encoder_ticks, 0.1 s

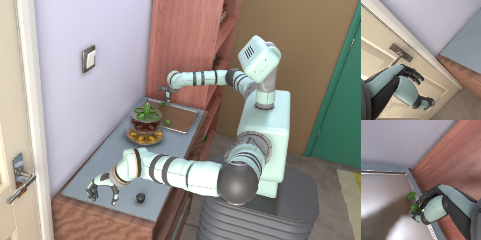R joints 44 75 -42 89 73 -97 122, 527 -513 62, 0 1 -100, 42 -91 -1, 16, tips 13 24 104, 17 54 105, 3 53 106. L joints 47 117 -49 122 98 -43 45, 441 420 197, 0 0 -100, -100 3 0, 45, tips 13 -10 105, 18 -68 106, 3 -68 106. Torso joints 223. Base. Camera 94 1142 948, 18 -85 -50, -95 -27 12
2545,2906,1575,3066,2879,939,3432,16,13,24,104,17,54,105,3,53,106,2582,3379,1493,3432,3161,1555,2564,45,13,-10,105,18,-68,106,3,-68,106,223,0,0,2048

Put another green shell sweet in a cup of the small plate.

2562,2931,1588,3119,2917,906,3426,2,14,29,103,17,51,104,3,50,104,2582,3380,1493,3432,3161,1556,2564,46,13,-10,105,18,-69,106,3,-68,106,223,0,0,2048
